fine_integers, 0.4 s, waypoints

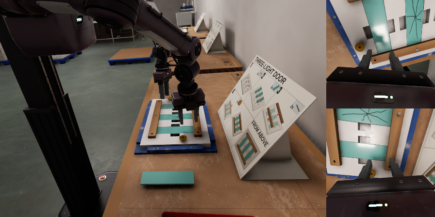R 489 -88 75, 0 16 -99, 98 18 3, 46. L 385 159 75, 0 -12 -99, -34 -93 12, 46. Base. Camera 465 -772 489, -9 88 -46, 99 5 -9
48910,-8844,7475,-19439,-23274,-1913,4555,38514,15857,7452,29745,-5247,295,4564,0,0,0

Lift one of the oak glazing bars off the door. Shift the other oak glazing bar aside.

51503,-2624,7576,-20182,-20745,-3614,4555,36429,11620,7583,25668,-14346,1597,4564,-3,-12,1
